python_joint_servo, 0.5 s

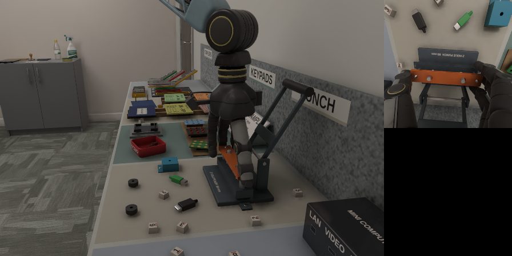R joints -30 63 -56 93 -121 -56 42, 791 -69 65, 3 -3 -100, -5 100 -4, 152, tips 0 -96 174, 30 67 179, 0 85 175, -30 67 179. Torso joints 515. Camera 630 -661 351, 11 94 -33, 99 -12 -1
arm.servo_j([-0.531, 1.091, -0.970, 1.621, -2.109, -0.972, 0.741])
arm.gripper.move(0.152)
arm.move_thumb(0.000, -0.096, 0.174)
arm.move_index(0.030, 0.067, 0.179)
arm.move_middle(0.000, 0.085, 0.175)
arm.move_ring(-0.030, 0.067, 0.179)
torso.move(0.515)

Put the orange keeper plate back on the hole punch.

arm.servo_j([-0.522, 1.091, -0.964, 1.619, -2.105, -0.978, 0.734])
arm.gripper.move(0.143)
arm.move_thumb(0.000, -0.079, 0.181)
arm.move_index(0.030, 0.068, 0.180)
arm.move_middle(0.000, 0.068, 0.179)
arm.move_ring(-0.030, 0.068, 0.180)
